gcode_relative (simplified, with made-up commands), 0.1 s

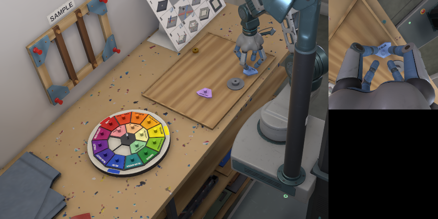R 352 -319 62, 0 0 -100, -4 100 0, 41, tips 0 -30 157, 31 0 158, 0 30 157, -30 0 157. Base. Camera -376 1017 1388, 48 -50 -72, -80 -58 -13

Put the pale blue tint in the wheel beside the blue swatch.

G91 G1 X-0.4 Y-0.3 Z-1.5 A0.0 B0.0 C0.0 S41.0
